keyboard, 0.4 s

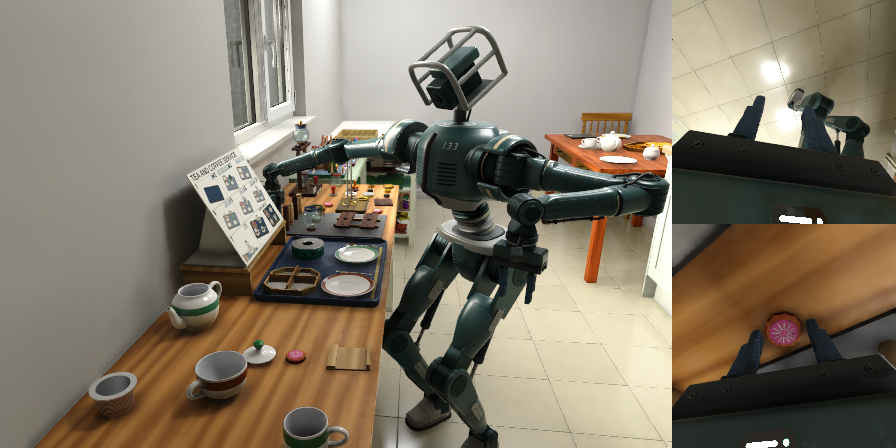R -268 656 1967, 0 100 0, 43 0 90, 57. L 410 540 1043, 0 100 0, -78 0 63, 49. Base. Camera 1411, -1 33 95, 100 2 0

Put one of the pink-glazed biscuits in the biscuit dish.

R> f1 x10
